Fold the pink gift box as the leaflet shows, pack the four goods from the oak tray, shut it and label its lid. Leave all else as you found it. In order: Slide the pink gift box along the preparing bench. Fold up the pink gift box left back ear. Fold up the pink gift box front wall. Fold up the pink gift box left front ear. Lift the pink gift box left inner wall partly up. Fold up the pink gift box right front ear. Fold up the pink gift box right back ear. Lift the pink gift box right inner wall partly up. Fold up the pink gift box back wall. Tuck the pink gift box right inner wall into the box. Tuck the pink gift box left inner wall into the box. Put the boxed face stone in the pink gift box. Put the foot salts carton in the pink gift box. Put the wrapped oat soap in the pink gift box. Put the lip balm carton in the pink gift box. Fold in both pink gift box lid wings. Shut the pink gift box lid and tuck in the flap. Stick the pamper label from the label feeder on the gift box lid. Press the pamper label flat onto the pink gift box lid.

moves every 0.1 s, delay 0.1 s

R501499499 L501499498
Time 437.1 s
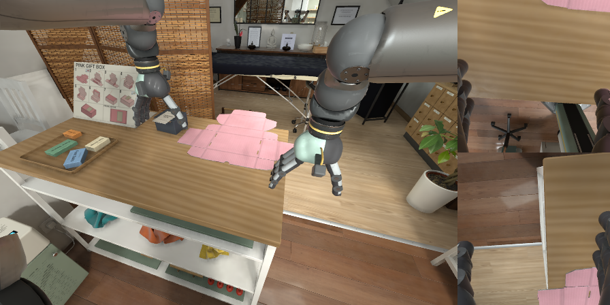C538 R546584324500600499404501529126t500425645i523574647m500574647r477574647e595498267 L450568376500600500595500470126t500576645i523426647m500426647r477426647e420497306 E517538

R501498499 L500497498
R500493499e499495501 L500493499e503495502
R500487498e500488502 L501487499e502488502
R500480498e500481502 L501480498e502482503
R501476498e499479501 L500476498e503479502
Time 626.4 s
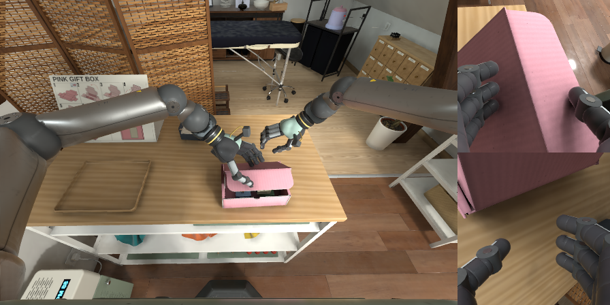C549 R539631370442581501419442509048t500466645i523532646m500531647r477531646e613546301 L520615330571565471470490405074t500547645i523456647m500455647r477454646e403562311 E500549

R477535495
R481528492 Lr500503500
R487515488
R493504488
hold
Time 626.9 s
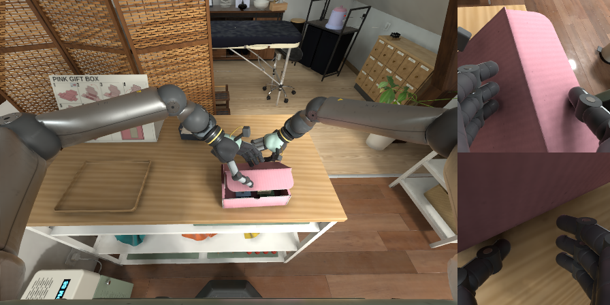C549 R528646367443582500418443508048t500466645i523532646m500531647r477531646e607555306 L520615330571565471470490405074t500547645i523456647m500455647r477454646e403562311 E500549

R500499497 Lr500504501
Lt500499501
hold
R500500498500498500500 L501502496501498500500t500496500i500503500m500504500r500501500
R501499497500496500500 L504505492503496500500t500493500i500507500m500507500r500500499
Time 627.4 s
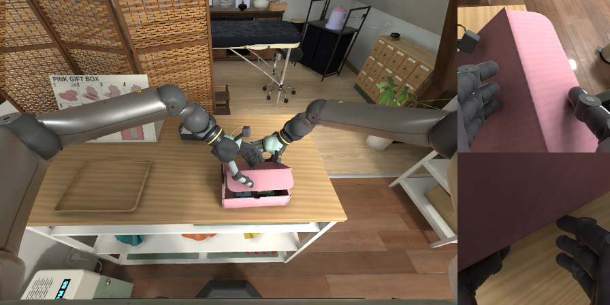C549 R527647366443582500418443507048t500466645i523532646m500531647r477531646e608555305 L520615330571565472470491405073t500547645i523456647m500455647r477455647e403562311 E500549

R501499498500495500500 L505506491507496500500t500490500i500510500m500510500
L504506494513498500500t500489500i500511500m500511500
R500499499 L502506496517499500500t500496500i500502500m500502500r500504501
L501507498519500501500t500498499
L501507498518500501500t500494498i500503499m500503499r500509500e496498498
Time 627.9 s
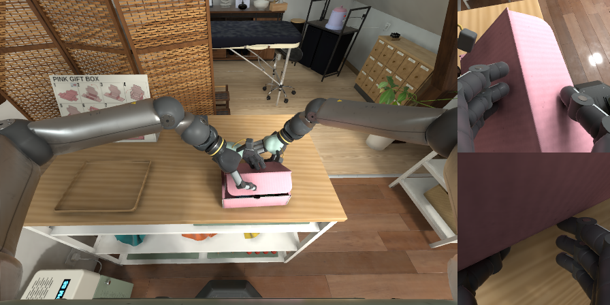C549 R528647366443582497418443503048t500466645i523532646m500531647r477531646e606555306 L521618328571569489475511404054t500538645i523466647m500466647r477455647e400564309 E500549

L501506499518500501500t500492499
L501506500519500501500t500492499r500506499
L501506500519500501500t500493500i500504500m500504500r500505500
L501506500519500501500t500496500
L501505501518499501500t500496500i500503500m500503500r500503500
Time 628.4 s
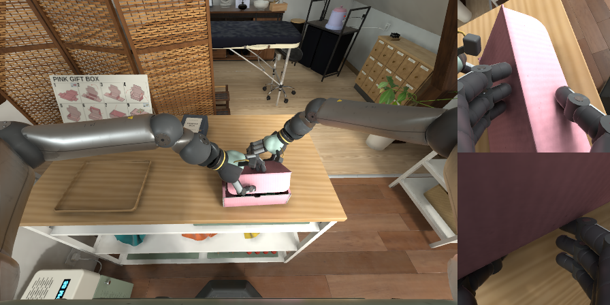C549 R528647366443582497418443503048t500466645i523532646m500531647r477531646e606555306 L522622328570570513474542413045t500532644i523470646m500469646r477464646e397564308 E500549

L501504502514499500500i500502500m500503500r500502500
L501502502509500500500
Ri500500501 L501503501507500500500
L501505499507500500500
L501505498506500500500
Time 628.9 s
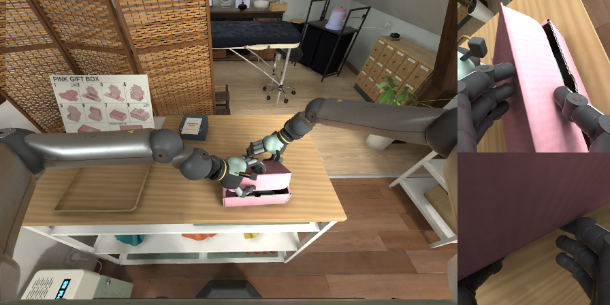C549 R528647366443582497418443503048t500466645i523532647m500531647r477531646e606555306 L522624329569567527474559423041t500530644i523472646m500472646r477466646e396568307 E500549

L500503499
hold
hold
L501502503502500500500e502499501
L502504504504500500500
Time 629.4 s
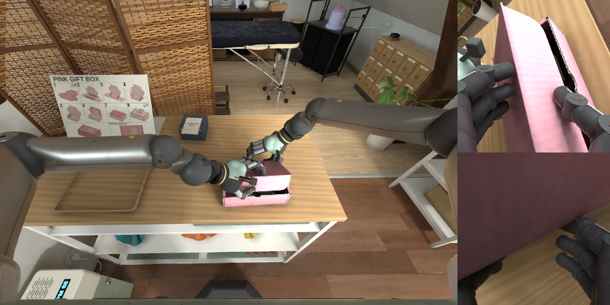C549 R528647366443582497418443503048t500466645i523532647m500531647r477531646e606555306 L522625328569565530474562426041t500530644i523472646m500471646r477466646e396569306 E500549

L502506502507499500500
Ri500500499 L502509498509499500500
L501511496509500500500
L501511496507500501500
L500510496
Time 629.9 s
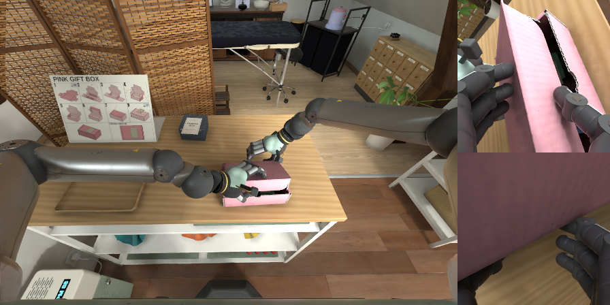C549 R528647366443582497418443503048t500466645i523532646m500531647r477531646e606555306 L523629328569561539474571434041t500530644i523471646m500472646r477466646e396574305 E500549

L500507497500500500500t500499500
L500504498
Lt500496500i500502500m500503500r500502500
hold
Li500503500m500504500r500502500
Ri500500501 L501501500498500500500t500497500i500502500m500503500
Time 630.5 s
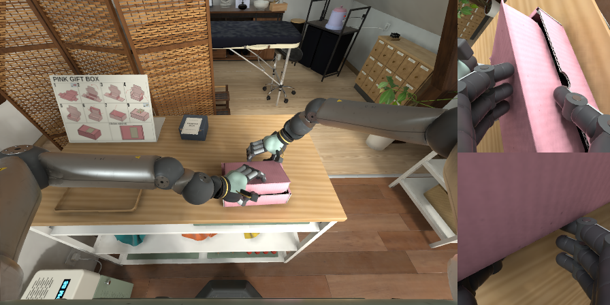C549 R528647366443582497418443503048t500466645i523532646m500531647r477531646e606555306 L522631327569561539474571435042t500530645i523471646m500471646r477467646e396577304 E500549

L500500497491500499500t500499500i500501500m500501500r500499500
L500499494484500499500t500501500i500499500m500499500
L500500493480500499500r500499500e504486507
R501497500 L500502492479501499500t500501500i500498500m500500499r500501500
R508486505 L500503492479501499500t500502500i500497500m500499500r500501500
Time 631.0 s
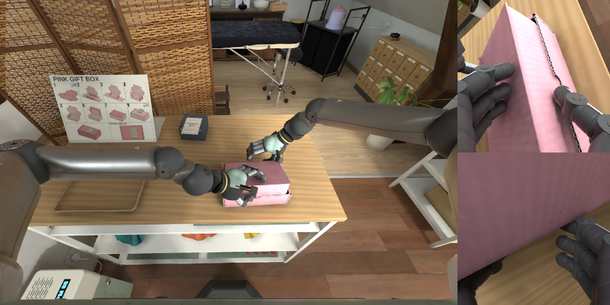C549 R528647366443582497418443503048t500466645i523532647m500531647r477531646e606555306 L522631325569567527475557422044t500531645i523472646m500469647r477463647e397573306 E500549

R515472510e501483500 L501504492480500499500t500503500i500496500m500497500r500501500
R521462508e505477496 L501505493481500499500
R525458503e510476492 L501506495483500499500r500504500
R530462492e518479485 L500506496486500499500r500506499
R534468482 L500506497489500499500t500501500
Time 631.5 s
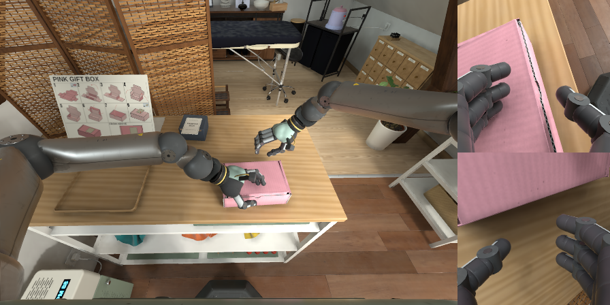C549 R537632369443582497418443503048t500466645i523532647m500531647r477531646e610546303 L523633322571571503476528407049t500533645i523468646m500467646r477459647e398572307 E500549

R539478472 Lr500507499
R540485466 L500502498498501500500
R541489464 L500502498r500507500
R538490466
R523493478 Lr500508500
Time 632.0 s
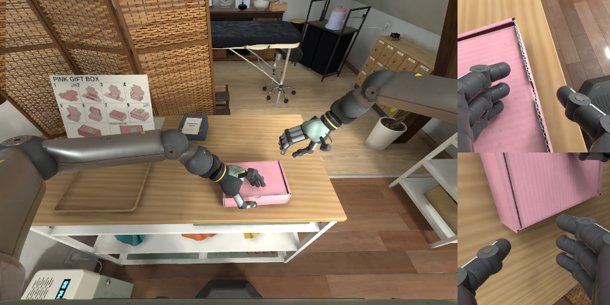C549 R557621355443582498418443503048t500466645i523532647m500531647r477531646e627541286 L523634321571570496476519405049t500534645i523467646m500467646r477460646e399573307 E500549

R507497492 Lr500508500
Lr500508500
hold
R499499499 Lr500508500
hold
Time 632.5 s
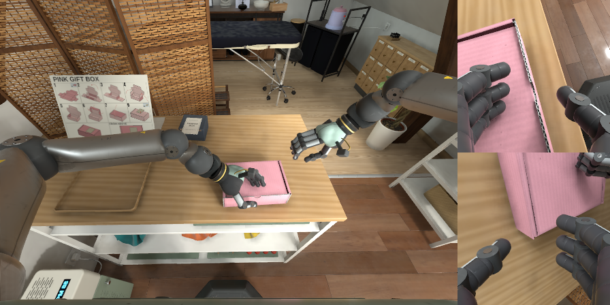C549 R564619350443582497418443503048t500466645i523532647m500531647r477531646e631541280 L523634321572570496475519405049t500534645i523467646m500467646r477462646e399573307 E500549

R500498498
R500498499
hold
hold
hold
R485496505498512498500 L491483502501500500500t500497500i500503500m500503500r500505500
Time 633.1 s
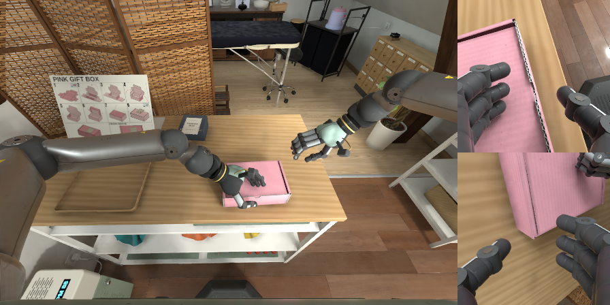C549 R564619350443582497418443503048t500466645i523532647m500531647r477531646e631540280 L523634321571570496475519405049t500534645i523467646m500467646r477462646e399573307 E500549

R472493510495523496500e495498507 L481466509503499500500t500496500i500505500m500504500r500507500
R465491512494528495500e491495512 L468468523507498498500t500496500m500504500r500504500
R464491513494529495500 L457484533511498498500m500504500r500505500
R465492513494529495500 L451493539513498497500t500497499i500501500m500501500r500501500
R469493512494526495500 L452494540514498497500t500490497i500505499m500505499r500504499e470494474
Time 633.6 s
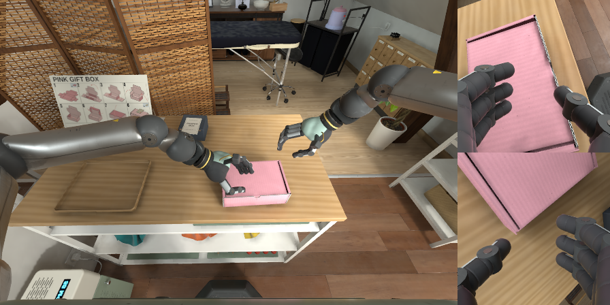C549 R549616357452587512424452543048t500466645i523532647m500531647r477531646e626539287 L508624333573568506478531408042t500530645i523472646m500471646r477470646e384566298 E500549

R480495507496516497500 L452495540514497498500t500499500i500500501m500501500r500502500e473494474
R493498502499506499500 L453494539514497498500t500495500i500503500m500503500r500503500e477495476
R501499499 L454494539514498497500t500504502i500498501m500499501r500500501
L454494539514498497500t500503501i500499500
L454495538514497498500
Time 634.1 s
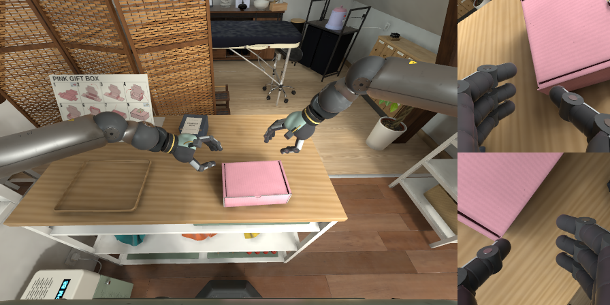C549 R543615359459589517432457560048t500466645i523532647m500531647r477531646e623537290 L485621353575561524484553417035t500526644i523474647m500473646r477473646e374563287 E500549

L453495539514497498500
L453495539514497497500
L453495539514497497500e496501494
L453495539514497498500
L457496538513498498500
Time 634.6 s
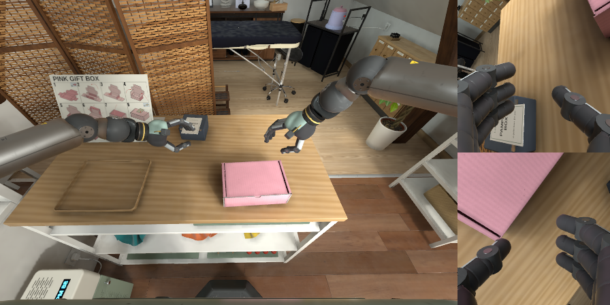C549 R543615359458589517432457560048t500466645i523532647m500531647r477531646e623537290 L460618375576549542491573432039t500529645i523473647m500472647r477472647e368564279 E500549

L467509535511498498500
L481522530509498498500
L497534520505498499500
L509537510502499500500
L510524503
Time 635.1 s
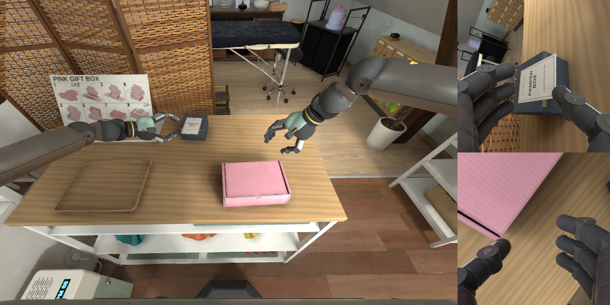C549 R543615359459589517432457560048t500466645i523532647m500531647r477531646e623537290 L445626393576538552495584446039t500529645i523473647m500472647r477472647e372571283 E500549

L505508500
hold
hold
hold
hold
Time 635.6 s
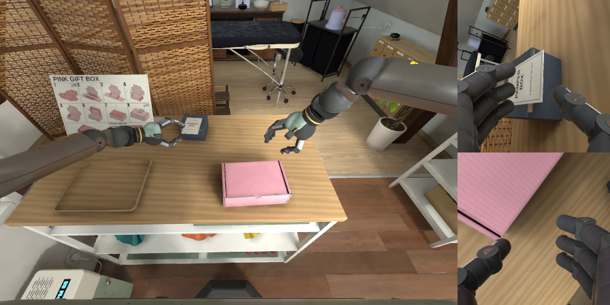C549 R543615359458589517432457559048t500466645i523532647m500531647r477531646e623537290 L448632395576538553495585447039t500529645i523473647m500472647r477472647e375575285 E500549

hold
R501501500
hold
hold
hold
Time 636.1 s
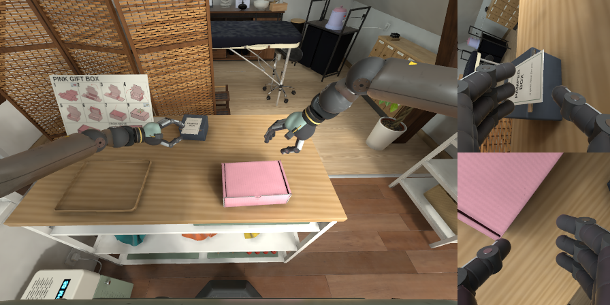C549 R543615360458589517432457559048t500466645i523532647m500531647r477531646e623538290 L448632395576538553495585447039t500529645i523473647m500472647r477472647e375575285 E500549

L508502505
L516505511
L520507514
L518506513501500500500e518505518
L512503507
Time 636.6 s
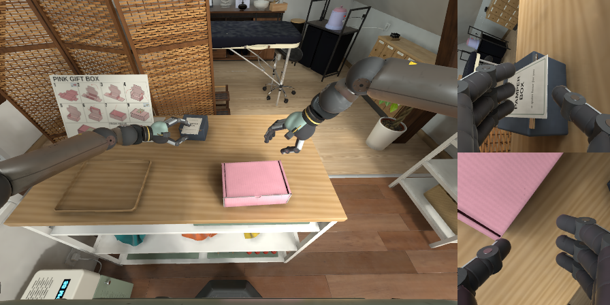C549 R543615360458589517432457560048t500466645i523532647m500531647r477531646e623538290 L454635399576538553495585447039t500529645i523473647m500472647r477472647e379577290 E500549

hold
hold
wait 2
R500499499
hold
hold
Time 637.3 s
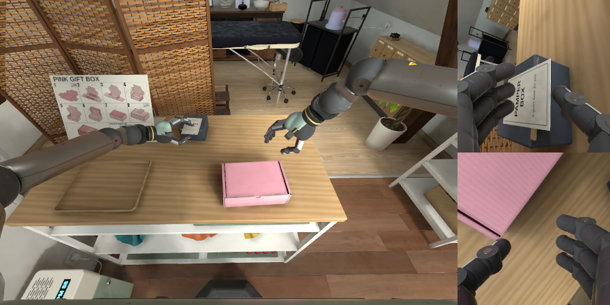C549 R543615359458589517432457560048t500466645i523532647m500531647r477531646e623538290 L456636401576537553495585447039t500529645i523473647m500472647r477472647e382578292 E500549

hold
Lt500484501m500508502
Lt500479497m500516496
Lt500478496m500517495
Lt500480494m500517494
Lm500513496
Lm500512496
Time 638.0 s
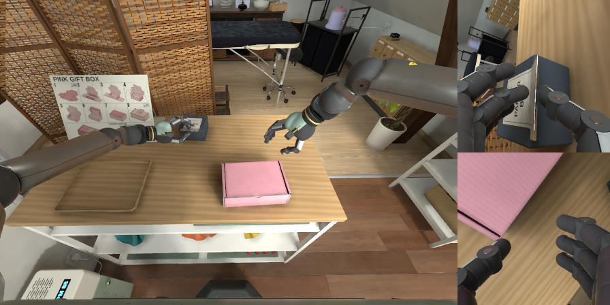C549 R543615359458589517432457559048t500466645i523532647m500531647r477531646e623538290 L456636401576537553495585447001t500508642i523473647m500489643r477472647e382578292 E500549

Lt500489495m500513495
Lt500485493
hold
hold
Lt500488493m500514494
